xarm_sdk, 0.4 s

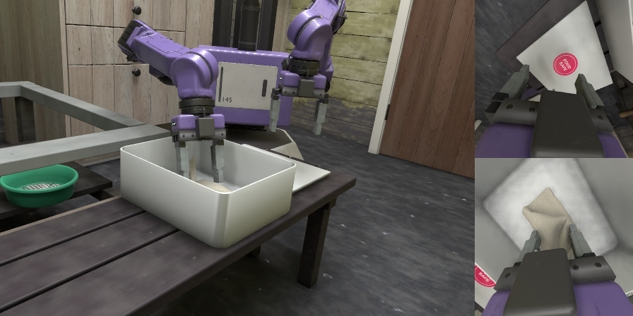R 706 -151 348, 33 12 -94, 35 -94 0, 60. L 564 62 428, 0 0 -100, 0 -100 0, 94. Camera 1410 -181 640, -94 13 -33, 10 99 9
right.set_servo_cartesian([705.8, -151.1, 348.2, 179.9, -20.3, 20.2])
right.set_gripper_position(540)
left.set_servo_cartesian([564.2, 61.5, 427.8, 180.0, 0.0, 0.0])
left.set_gripper_position(850)

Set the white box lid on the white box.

right.set_servo_cartesian([705.9, -150.7, 359.7, 180.1, -20.3, 20.2])
left.set_servo_cartesian([563.3, 65.1, 428.6, 180.0, 0.0, -3.5])
left.set_gripper_position(823)
